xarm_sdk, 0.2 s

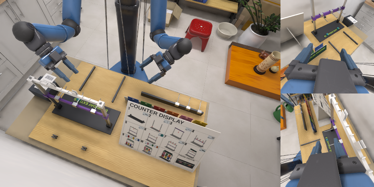R 637 -86 1177, 25 66 -71, 94 -33 3, 44. L 508 238 1112, 46 -69 -56, -83 -55 0, 94. Base. Camera 985 257 1763, -48 -4 -88, -18 98 5
right.set_servo_cartesian([637.1, -86.3, 1177.2, 177.9, -44.7, 72.4])
right.set_gripper_position(400)
left.set_servo_cartesian([508.1, 237.8, 1112.4, -179.7, -56.1, -56.7])
left.set_gripper_position(847)
base.move(0.0, 0.0, 0.0)

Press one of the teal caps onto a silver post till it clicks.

right.set_servo_cartesian([611.5, -95.9, 1143.0, 177.9, -44.7, 65.7])
left.set_servo_cartesian([508.1, 237.9, 1112.3, -179.6, -56.1, -56.7])
base.move(0.0, -0.1, 0.0)
